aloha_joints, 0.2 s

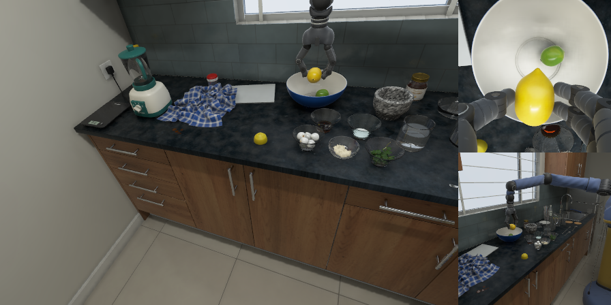R joints 117 70 -131 66 -80 14 -101, 684 -883 163, 0 1 -100, -100 -8 0, 51, tips 0 -38 177, 15 35 178, -15 36 179. Torso joints 818. Camera 570 125 641, 37 -65 -66, -91 -38 -14
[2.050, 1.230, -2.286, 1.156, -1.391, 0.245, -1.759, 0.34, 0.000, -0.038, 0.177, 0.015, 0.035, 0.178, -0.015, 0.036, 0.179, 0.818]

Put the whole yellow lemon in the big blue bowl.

[2.004, 1.228, -2.274, 1.144, -1.359, 0.250, -1.698, 0.24, 0.000, -0.028, 0.175, 0.015, 0.028, 0.177, -0.015, 0.029, 0.177, 0.818]
